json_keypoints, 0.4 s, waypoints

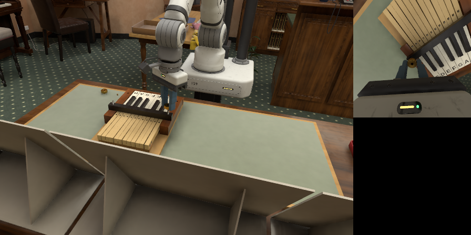R 555 -60 117, 0 0 -100, -53 -85 0, 25. Base. Camera 1230 125 529, -81 -19 -55, -25 97 4
{"arm": {"points": [555.1, -59.3, 236.6, 567.1, -40.7, 116.6, 543.1, -78.7, 116.7]}, "base": [0.0, 0.0, 0.000]}

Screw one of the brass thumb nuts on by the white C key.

{"arm": {"points": [555.1, -58.4, 230.3, 560.4, -50.2, 110.3, 549.7, -67.2, 110.4]}, "base": [0.8, 0.0, 0.000]}
